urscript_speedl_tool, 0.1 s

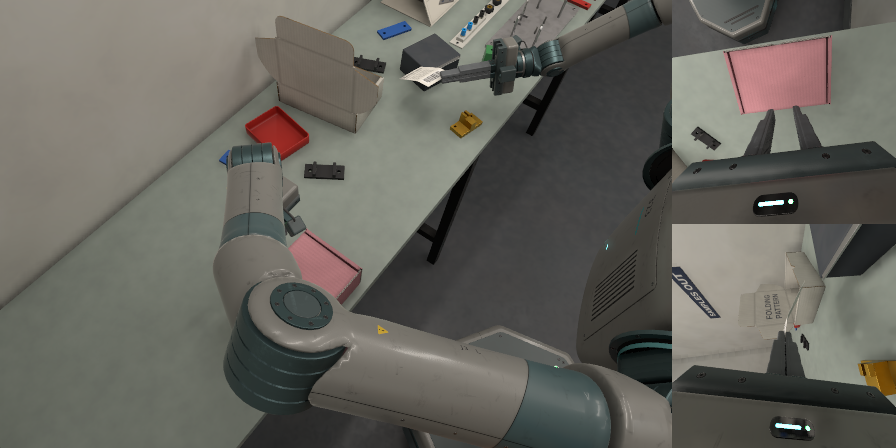R 277 882 949, -98 14 -10, 16 97 -21, 0. L -114 854 448, 0 100 0, -61 0 -79, 34. Base. Camera 1825, 1 86 51, 100 -1 0

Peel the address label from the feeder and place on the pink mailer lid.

speedl(in_tool([-0.209, 0.029, 0.142, -0.03, -0.10, -0.02]), a=5) # right
rq_move(255) # right
speedl(in_tool([0.003, 0.000, -0.002, 0.00, 0.00, 0.00]), a=5) # left
rq_move(187) # left
set_base([0.000, 0.000, 0.00])
